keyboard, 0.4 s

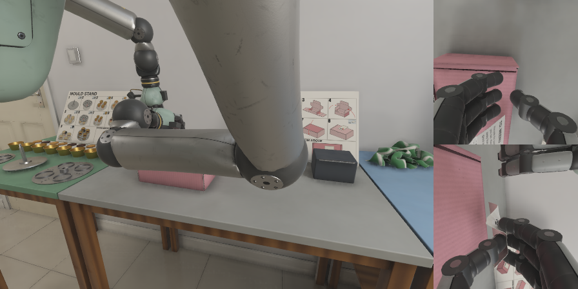R -135 165 665, 19 35 92, 7 -94 35, 0, tips 0 -7 144, 23 1 145, 0 6 146, -23 0 145. L -218 180 772, 4 99 10, 30 -11 95, 9, tips 0 14 145, 23 -12 146, 0 -12 146, -23 -12 147. Base. Camera 1121, -1 31 95, 100 2 0

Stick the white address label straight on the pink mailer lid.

R> a7 f2 w2
